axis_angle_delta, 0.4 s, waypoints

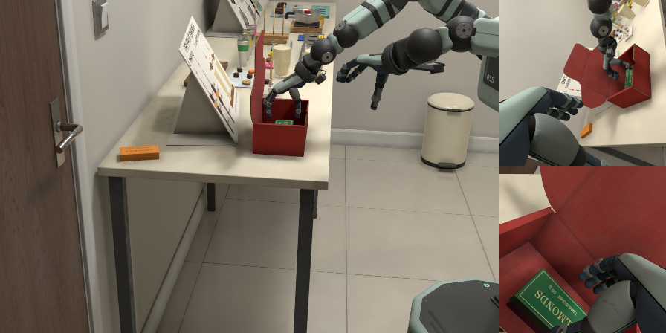R 663 -164 77, 3 4 -100, 95 -32 2, 62, tips 12 2 104, 18 76 105, 3 77 105, -11 77 102. L 592 200 253, 27 -26 -93, -32 88 -35, 81, tips 13 10 103, 18 -89 104, 3 -89 105, -11 -90 102. Base. Camera 1132 1519 702, -20 -89 -41, -98 21 1

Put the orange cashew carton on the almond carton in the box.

right position: -4.3 1.3 11.7; gripper: 6.4; thumb: 0.1 -0.1 0.0; index: 0.0 0.1 0.0; middle: 0.0 0.1 0.0; ring: 0.0 0.0 0.0
left position: 0.0 0.0 0.0; rotation: 0.97 -0.21 0.10 0.1
